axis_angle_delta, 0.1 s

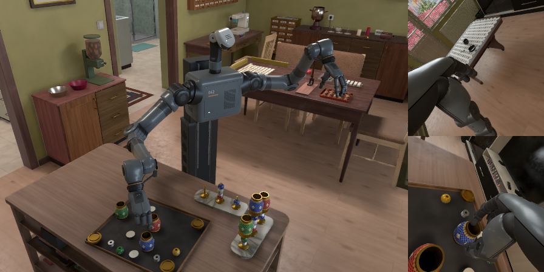R 529 -589 109, 0 1 -100, 99 -15 0, 20, tips 17 21 123, 26 71 125, 6 44 75, -13 41 66. L 422 462 445, 0 0 -100, -100 0 0, 96, tips 17 13 122, 29 -106 123, 6 -107 125, -18 -107 121. Camera 1442 -857 1020, -76 43 -49, 49 87 2

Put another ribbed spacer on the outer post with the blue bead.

right position: -1.7 -5.1 -0.8; rotation: 0.05 -0.05 -1.00 1.0; gripper: 2.0; thumb: 0.0 0.0 0.0; index: -0.1 0.0 0.0; middle: 0.0 0.0 0.0; ring: 0.0 0.0 0.0
left position: 0.0 0.0 0.0
